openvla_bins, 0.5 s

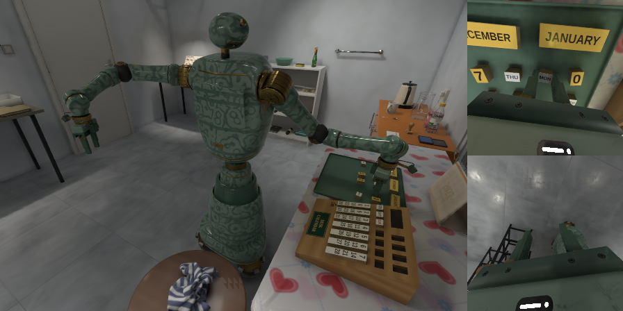R -629 -34 996, 1 88 48, -1 -48 88, 55. L 609 150 952, 1 88 48, -66 36 -65, 26. Base. Camera 1369, -1 -88 -48

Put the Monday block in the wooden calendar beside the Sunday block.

128 128 128 128 128 128 129 116 99 93 124 126 121 37 128 128 128
